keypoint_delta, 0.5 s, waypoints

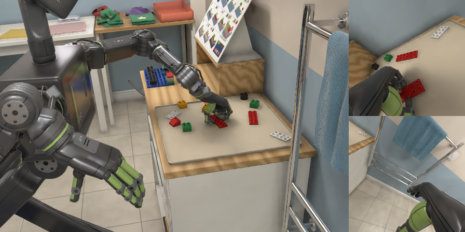R -152 437 534, 0 100 0, 100 0 0, 96, tips 15 -12 123, 21 106 124, 4 106 125, -13 107 122, -28 104 102. L 121 679 1209, 2 100 -7, -91 -1 -41, 17, tips 16 -22 107, 18 -64 108, 6 -44 70, -10 -40 62, -21 -40 56. Base. Camera 679, -3 47 88, 100 6 0

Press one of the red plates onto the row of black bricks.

R501500500499500501499500501 L501488501514500506486500494t501497499i501507498m500500494r500499494l500499496 B500500500
